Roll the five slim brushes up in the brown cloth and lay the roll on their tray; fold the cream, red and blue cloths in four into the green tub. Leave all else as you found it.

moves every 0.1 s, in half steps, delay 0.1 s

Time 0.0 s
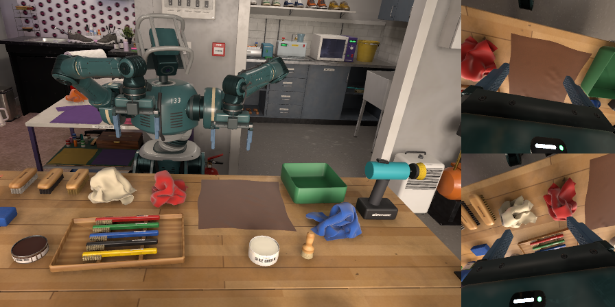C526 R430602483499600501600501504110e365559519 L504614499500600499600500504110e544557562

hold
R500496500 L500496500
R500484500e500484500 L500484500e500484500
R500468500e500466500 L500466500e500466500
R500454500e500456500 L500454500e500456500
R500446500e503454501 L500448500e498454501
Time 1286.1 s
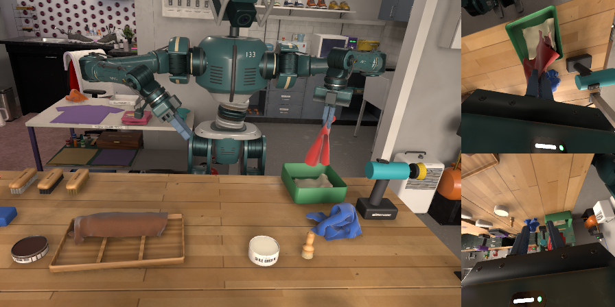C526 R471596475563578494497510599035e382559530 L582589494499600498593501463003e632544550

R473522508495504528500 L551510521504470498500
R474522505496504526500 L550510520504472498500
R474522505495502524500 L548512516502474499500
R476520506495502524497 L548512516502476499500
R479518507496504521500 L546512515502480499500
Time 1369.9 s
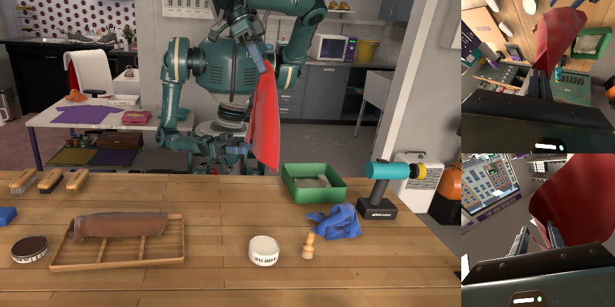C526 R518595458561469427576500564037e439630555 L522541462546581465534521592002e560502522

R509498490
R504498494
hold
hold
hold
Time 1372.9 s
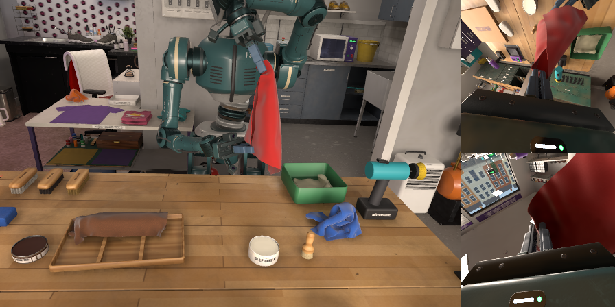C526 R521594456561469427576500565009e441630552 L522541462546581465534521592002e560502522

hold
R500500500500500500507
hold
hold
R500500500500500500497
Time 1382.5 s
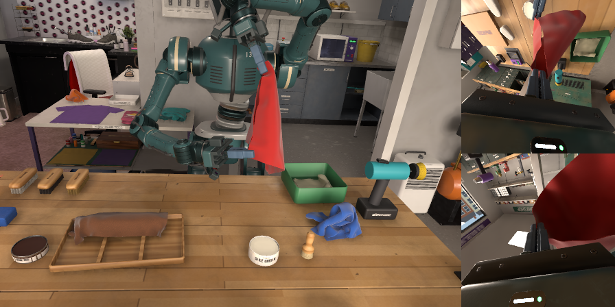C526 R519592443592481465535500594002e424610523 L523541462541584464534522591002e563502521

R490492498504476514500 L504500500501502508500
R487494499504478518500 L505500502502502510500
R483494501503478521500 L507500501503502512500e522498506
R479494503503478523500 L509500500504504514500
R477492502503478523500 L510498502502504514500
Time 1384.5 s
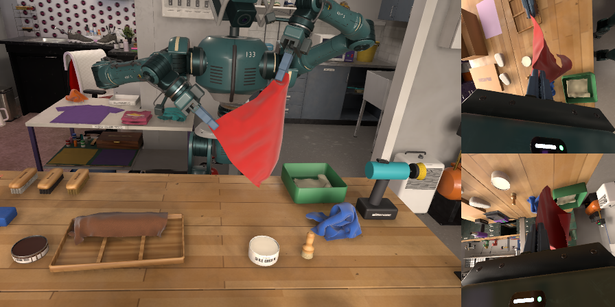C526 R492580458572569495497510599002e400559511 L533547467467591475532536588002e605519526

R479496522495500519500 L508524509504506524500
R480498520495500519500 L508526509503506523500
R481500521497502519500e491474508 L506528508503508523500
R481498521496502517500e491476508 L506530508503508523500
R482498519496502515500e492480508 L506532508505506522500
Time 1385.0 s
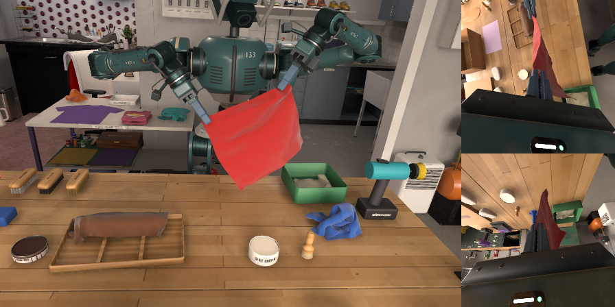C526 R487579464558581491497513599002e397552513 L535554469446582481529539587002e616529530

R484498518496502515500 L506532508504506520500
R486500517497502514500 L506534508503506521500
R488500512497502512500 L505532507503504521500
R491502510496502511500 L505530507504504518500
R495500509496500511500 L502528505503504516500
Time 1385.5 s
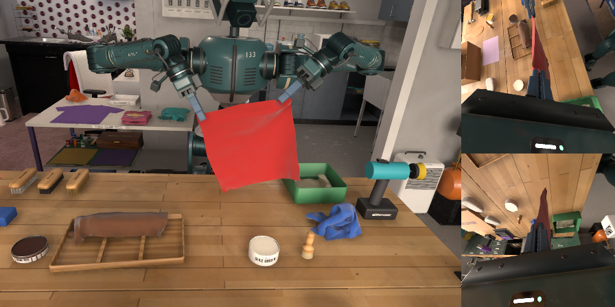C526 R483579468547587487497517599002e395548515 L537563471430570487525542587002e622540534

R494500507498500510500 L501528506503504516500
R496502506499502507500 L502530504504506518500
R498504505499502507500 L502530504504506518500
R498504505497502508500 L502530504503504516500
R498502505497502508500 L502528504502504514500
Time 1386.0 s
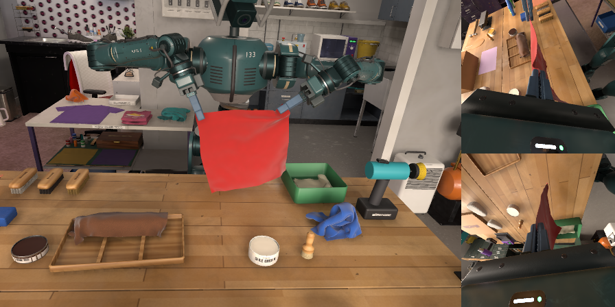C526 R482580470540590484497519598002e395546515 L537571472419558493523543587002e626549537

R498502505498500505500 L500526504502504514500
R497504503498500505500 L502524504502502514500e506516508
L501520502502502510500
R499502503499500503500 L501516502501502508500
hold
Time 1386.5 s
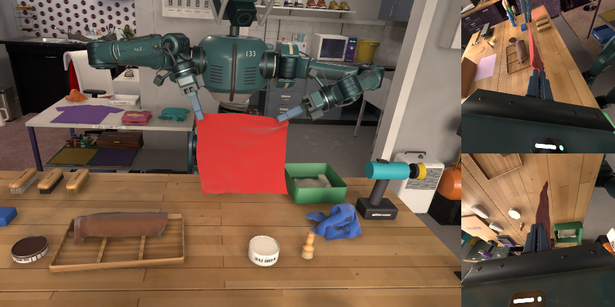C526 R481580471536592482497521598002e396544515 L537578473412548496521544587002e627554538

hold
hold
hold
hold
hold
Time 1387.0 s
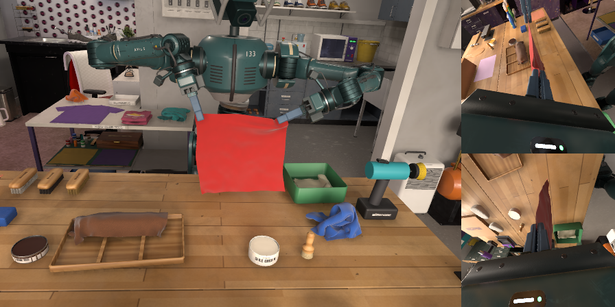C526 R481580471535592482496521598002e396544515 L537579473412547497520544587002e627555538

hold
hold
hold
hold
hold
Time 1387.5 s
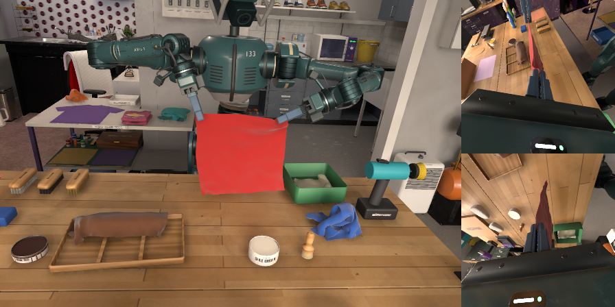C526 R481580471535592482496521598002e396544515 L537578473412547497520544587002e627555538

hold
hold
hold
hold
hold
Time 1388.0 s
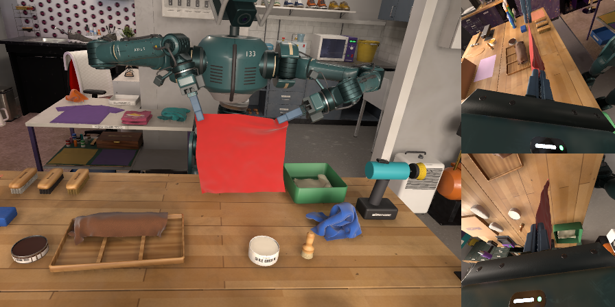C526 R481580471535592482496521598002e396544515 L537578473412547497520544587002e627555538

hold
hold
hold
hold
hold
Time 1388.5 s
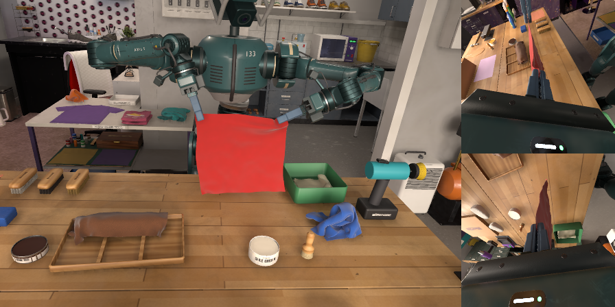C526 R481580471535592482496521598002e396544515 L537578473412547497520544587002e627555538

hold
hold
hold
hold
hold
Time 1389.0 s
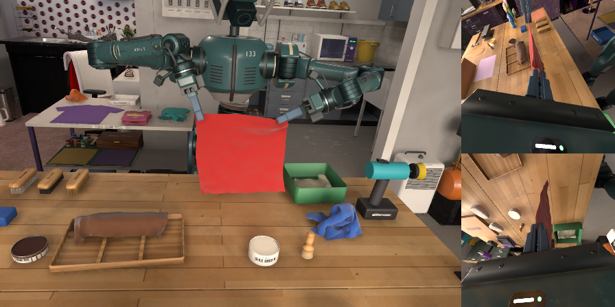C526 R481580471535592482496521598002e396544515 L537578473412547497520544587002e627555538

hold
R500500500499500503500 L500504500
R497502499 L500506500
R497502499501502502500 L500508500
R496502500501502502500 L499510498
R496502500499500503500 L499512498
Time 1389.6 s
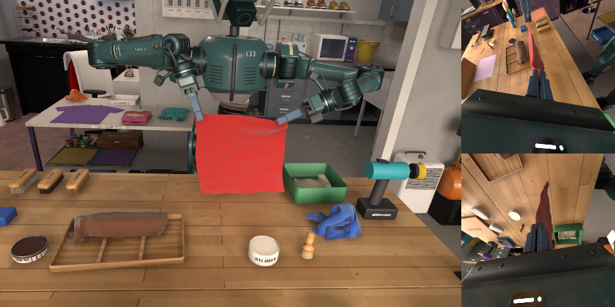C526 R481581471534592482497521598002e396544515 L537580473412547497520544587002e627556538

R496502500500500504500 L501512497
R497504499 L501512497
R499504498 L501514497
R498506496 L500516496
R498508495 L501516493
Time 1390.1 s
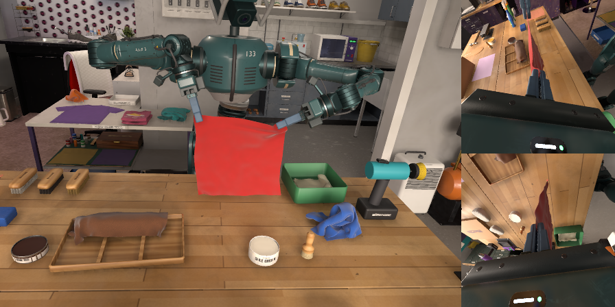C526 R480582471532593482497520598002e396544515 L537583473412547497520544587002e627557538

R499514492 L502516490499500498500
R499518487 L503516488
R500520485 L503518486501500497500
R501520482 L502520484
R500522480501500502500 L503522481
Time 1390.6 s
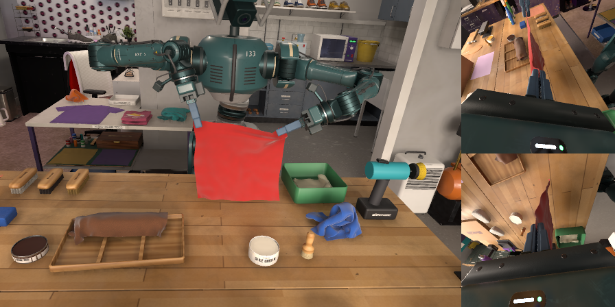C526 R480586468532593482497520598002e397546514 L537588470412548497521544587002e625559536

R500524480 L502522479499498498500
R500524480502500499500 L502522479498498496500
R497522479 L502522479500500496500
R499522478 L500522480
R500524476501500502500 L501524478498500496500
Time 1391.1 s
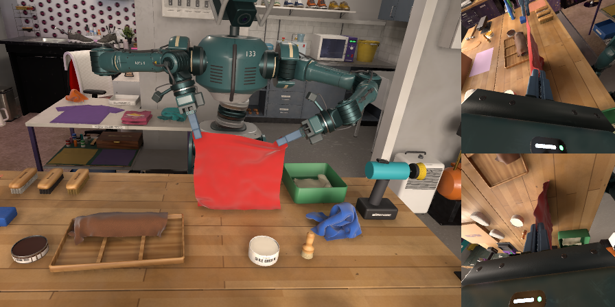C526 R480592463532593483497519598002e399549512 L538594465413550497522543587002e622561532

R500524476 L502524475e485502480
R500524474 L503526472498500496500
R499526472502500499500 L502524471
R501526471 L502526471498500496500
R501526471503500501500 L502528471498500496500
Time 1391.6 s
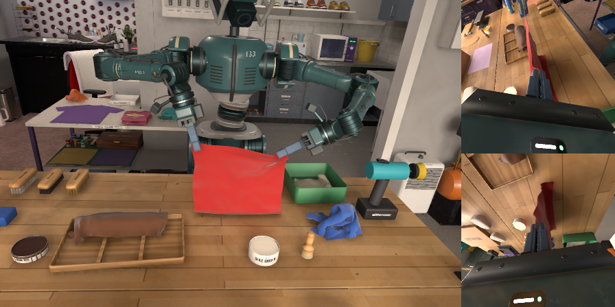C526 R480599456532593484496518598002e403553509 L538600458414552497524544587002e618563526

R500526470e518504490 L502528471498500496500
R500528470 L502526471497500497500e477510477
R498524470500502500500 L502524471497500497500
R499524472503502501500 L502526471498500496500
R500526474503500501500 L501528473498500495500e474524481
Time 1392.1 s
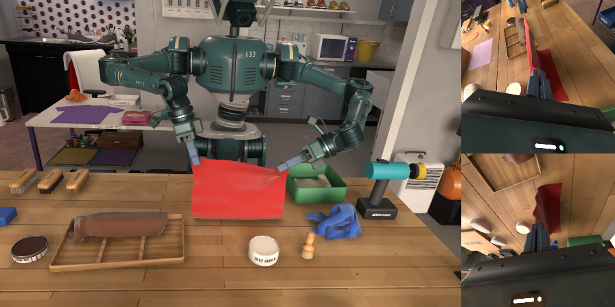C526 R481606447532594486497516599002e408555506 L538608450416554497526545586002e611566520

R501526471 L502526471498500495500
R501526471502500499500 L503526472498500496500
R499524472 L503526472498500496500
R500524474503500501500 L501526473498502495500
R500522474 L502524475
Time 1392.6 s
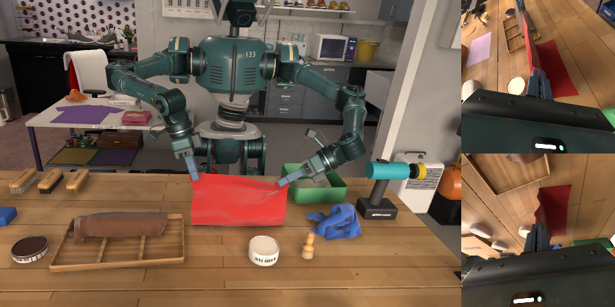C526 R481613440532594488496514599002e414559503 L538615442418557497528545585002e603571515

R498522477 L503522477497500497500
R500520480500500500500 L502520479497500497500
R499518483503500501500 L503520481498500496500
R499518483 L503518481498500496500
R499516483 L502516484
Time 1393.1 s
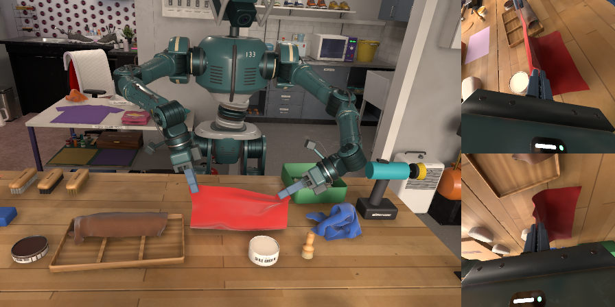C526 R481619434532594490496511599002e421562501 L539621436419559497530545584002e594573510

R498512486 L501514487499500498500
R498510490500502500500 L500512491
L502506495499500498500
hold
hold
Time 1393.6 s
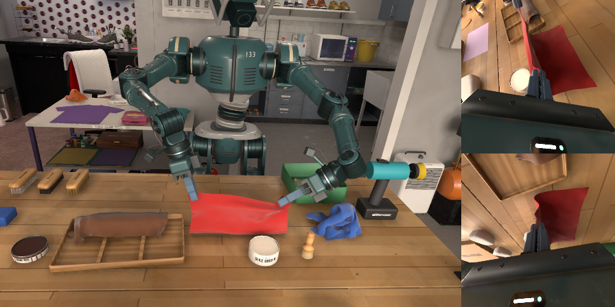C526 R481623431532594491497511599002e424564500 L538625433420560497531546583002e587575508

hold
R499508494 L503508492499500498500
R501516487 L503516486497502497500
R501520487498500501500 L500522485496502495500
R501516488 L500520491495504493500
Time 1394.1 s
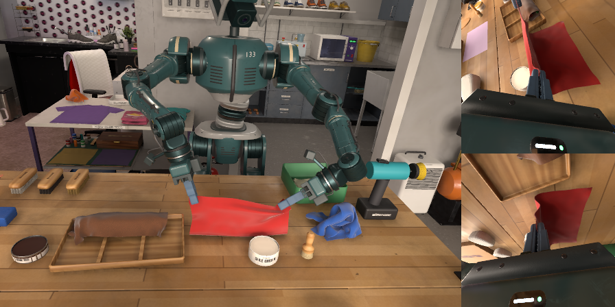C526 R482625429531594491497511599002e426565499 L539627431421561497533547582002e583575506

R502512499494500501500 L503514501492506492500
R502510510491500500500 L502508510488510492500
R501508522491500500500 L503506523485514491500
R502506530489500500500 L504504533483516490500
R501506532487500501500e454494516 L503504536482516493500e569490527
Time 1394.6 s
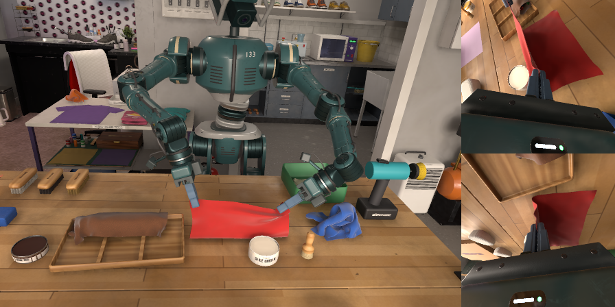C526 R482628431532594484497518598002e423567501 L539630434425566498544552574002e585576507

R501506532488500499500e459492516 L503504536482518493500e554488522
R501508528488500499500 L503506531481518491500e543488518
R502512525489500500500 L502510530483518490500
R502514525489500500500 L503512527485518491500
R502516525487500501500 L503512527485518491500
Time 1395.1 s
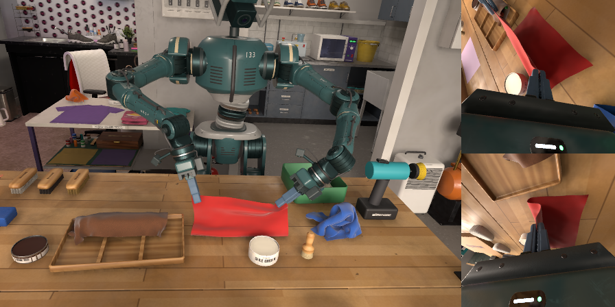C526 R483631439532591474497529596002e412566505 L540632443431572498559558556002e599573513

R502516525487500501500 L501516528484518489500
R502516523489500500500 L503516527484518489500
R501518522489500500500 L502516523485518491500
R503518521490500502500 L502516523488516492500
R503520521490500502500 L502516523490516491500
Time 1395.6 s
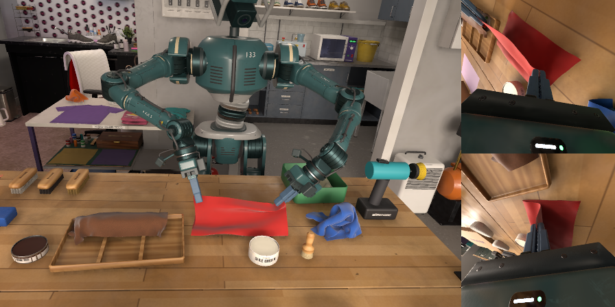C526 R483635446531588463497539592002e407568508 L540637450437578498572559536002e604573516

R503520521489500500500 L503516523489516490500
R502518519489500500500 L503518521489516490500
R502518519490502502500 L502518519490514491500
R502520519492502501500 L502518519490514491500
R501520517492500501500 L502518519490514491500
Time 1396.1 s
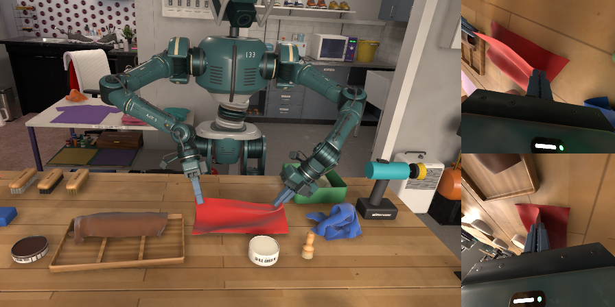C526 R484640452530584455497548588002e404572510 L541641455444583498581555519002e607572518

R500518515491500500500 L501516517492514492500
R502516514491500500500 L502514514495512493500
R501516513492500501500 L502514514495512493500
R501514513494500501500 L502512514495512493500
R500512511493500499500 L499512513496512495500
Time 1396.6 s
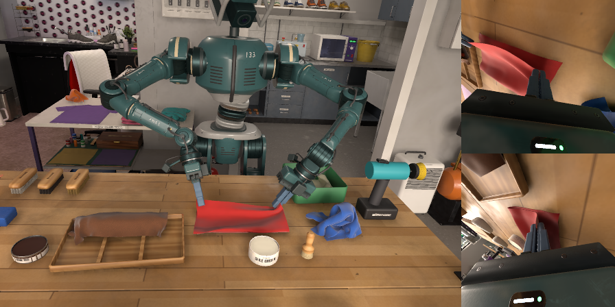C526 R484645455529581449497554584002e403576512 L541645459449586499586551507002e608572519

R500510511493500499500 L500510511496512495500
R500510509494500501500 L500508509496510495500
R501508506496500500500 L501506506497508497500
L500504504
Le499492498
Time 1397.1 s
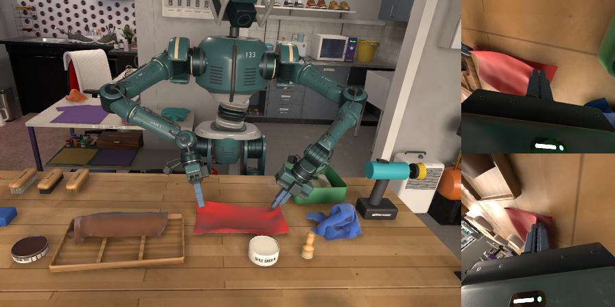C526 R484648458530578445497559581002e402580515 L541648462453588500588547496002e608573519

hold
hold
hold
hold
R500500500498500501507 L500500500500500500510
L500500500500500500507
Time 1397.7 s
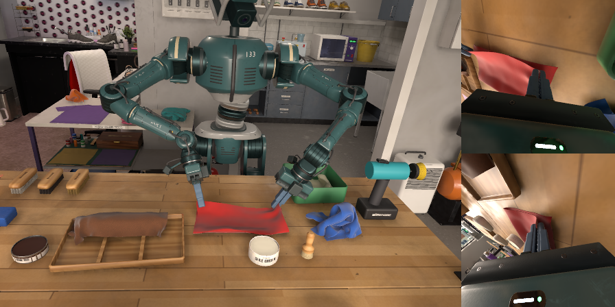C526 R484648458530578445497559581002e402580515 L541648462453588500588547496002e608572519

R500500500500500500500
R500500500500500500497 L500500500500500500497
hold
R500500500500500500503 L500500500500500500506
hold
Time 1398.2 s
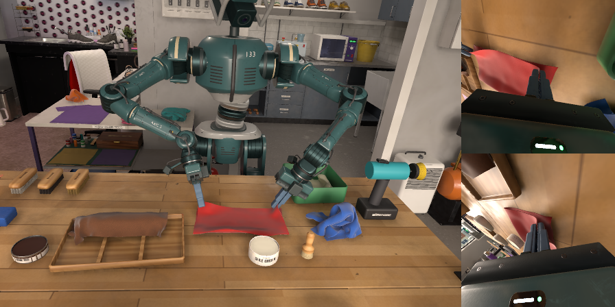C526 R484648458530577444497559581002e402580515 L541648462453588500588547496002e608572519

hold
R500500500500500500507 L500500500500500500508
hold
hold
hold
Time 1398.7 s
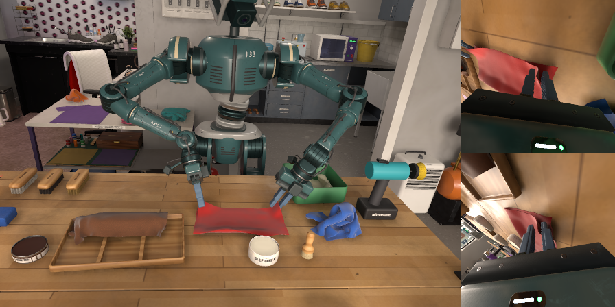C526 R484648458530578444497559581014e402580515 L541648462453588500588547496014e608572519

R500500504 L504498500
R498498510 L511496500
R496496517497500499500 L518492501499500503500
R498496525496500500500 L524488500500500504500
R496496530 L524486500
R495492528498500501500 L520484500501500502500
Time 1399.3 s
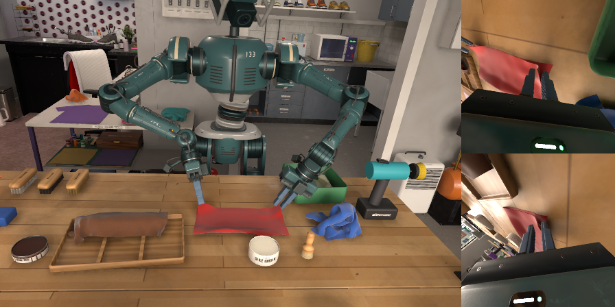C526 R484647462530577443497560580014e400581517 L545646463451587500587549496014e611571521

R494488527500500500503e487490506 L512478501500500500507
R490482522503502501500 L502470499500498496500
R487470519509502505505 L497464497500498491512
R483460516516504506500 L492458497501498487500
R480456515518504505503 L490458498501496482507
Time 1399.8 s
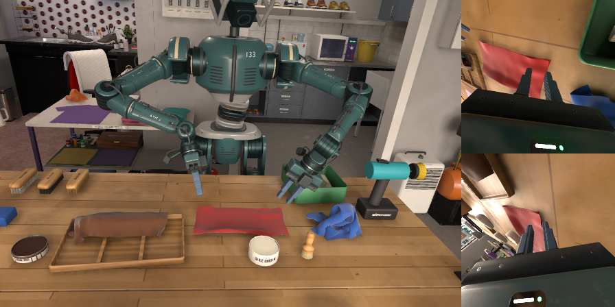C526 R481642469528578444497559581019e396578518 L547639462453588500588547497028e613568522

R479456516518504507500 L488462497500496480500
R474456516518504507500 L484470498500496480506
R471458515518502507500 L480480500498496481500e477466477
R465458515518502507503 L474484500497496479507
R462458517518504507500 L468486501496496480500
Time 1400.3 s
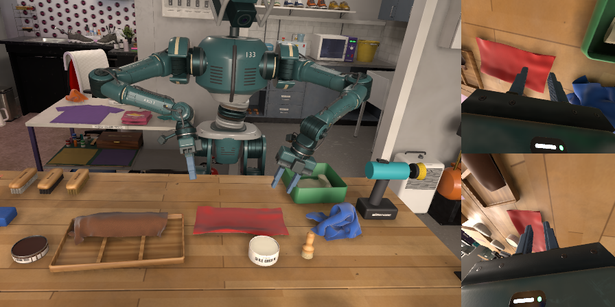C526 R475630473521588458497544590022e393568518 L543630462470595498595530500041e609559517

R457458517517504508500e480462515 L462488503493498479506
R457458517517502508500e479466518 L460490504493498479500
R456462515516502506503e482472519 L460490504493498479506
R460466513516502506500 L462492503494496481500
R465468511513502505500 L467492504495498483506
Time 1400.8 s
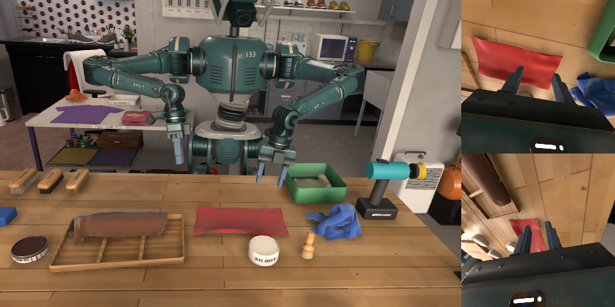C526 R463619477514595472497529596028e387559523 L533627463489599492599511502060e598551510

R471474508511502504500 L475494502494498487500
R481484506506500504500 L483496501496498491500
R492494501503500503500
R498498501501500502503
R502500499
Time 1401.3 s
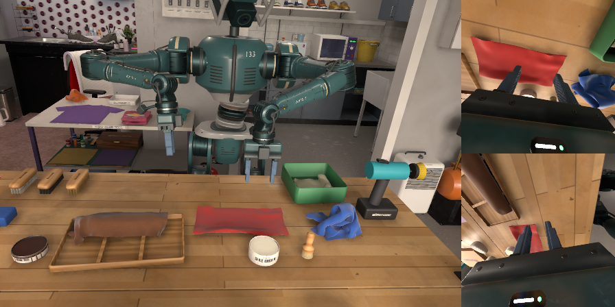C526 R456613479510597480497521598028e385555526 L527625463500599488600500504066e589549506

hold
hold
hold
L494508487500500500504
L487514471500500500507
L480518459502500499500
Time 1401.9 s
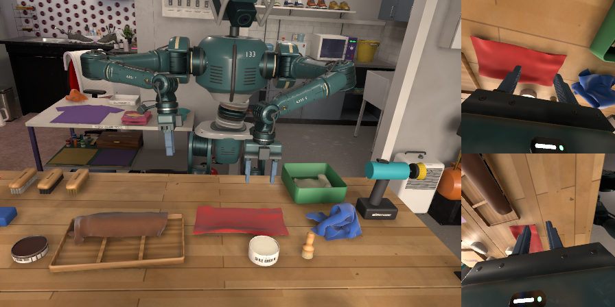C526 R457613479509597479496521598031e385555525 L527626462500599488600500504068e588549506

L476522451502498499504
L475524448
L476526445500498500503
L477526447
L478528451500498500504
